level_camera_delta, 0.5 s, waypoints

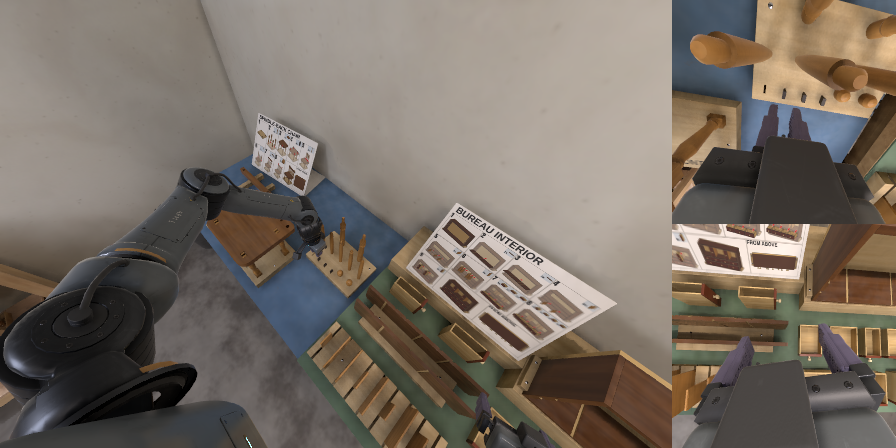R 352 612 -75, 45 80 39, 81 -18 -56, 94. L -79 870 431, 6 100 6, 70 0 -72, 19. Base. Head 46 57. Camera 997, 0 84 54, 100 0 0

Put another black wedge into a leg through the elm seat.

R499500500500500500500 L504579503501500499500 B500500500 E500500
